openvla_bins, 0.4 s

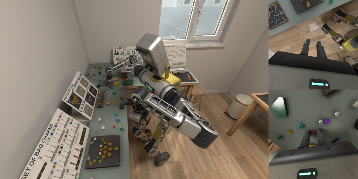R -265 -29 1411, 1 78 62, -98 -10 15, 24. L 25 185 662, 1 77 63, 49 -56 67, 24. Base. Camera 877, -1 -78 -63

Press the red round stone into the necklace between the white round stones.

128 128 128 128 128 129 1 128 128 128 128 128 128 56 128 128 128
